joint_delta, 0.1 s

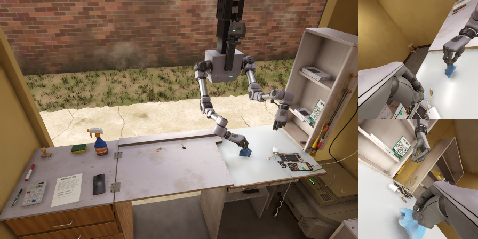R joints 33 1 73 60 -60 -59, 686 -103 68, 37 45 -81, 52 63 58, 0, tips 17 42 123, 21 56 125, 5 53 124, -12 43 56, -28 40 51. L joints 58 -12 65 13 -92 -29, 701 97 211, 0 0 -100, -75 66 0, 0, tips 14 -43 124, 21 -52 126, 5 -51 125, -12 -41 60, -27 -39 55. Torso joints 560. Base. Camera 1651 -857 1086, -79 22 -57, 26 96 0

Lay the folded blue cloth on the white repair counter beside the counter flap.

R482515521514495501500t500512495i499493498m500496498r500500500l500500500 Lt500497499i500504499m500500500r500500500l500500500 B500500500
